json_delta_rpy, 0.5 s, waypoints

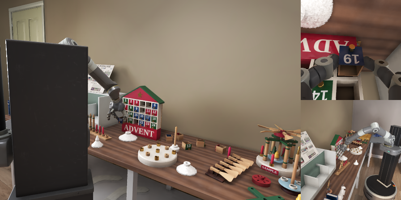R 683 -395 124, 39 -32 -87, 73 68 8, 36, tips 0 -31 176, 30 96 176, 0 29 177, -30 97 176. Base. Camera -724 -55 517, 91 -37 -16, -37 -93 5

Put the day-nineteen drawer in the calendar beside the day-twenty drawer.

{"arm": {"position": {"x": 6.6, "y": -9.1, "z": -0.7}, "rotation": {"roll": -0.3, "pitch": 0.3, "yaw": -0.9}, "grip": 0.14, "thumb": {"thumb_x": 0.0, "thumb_y": 30.6, "thumb_z": -12.8}, "index": {"index_x": 0.0, "index_y": 0.8, "index_z": 0.0}, "middle": {"middle_x": 0.0, "middle_y": -45.0, "middle_z": -21.9}, "ring": {"ring_x": 0.0, "ring_y": -0.3, "ring_z": 0.1}}, "base": {"forward": -0.3, "left": 0.0, "turn_left": 0.0}}
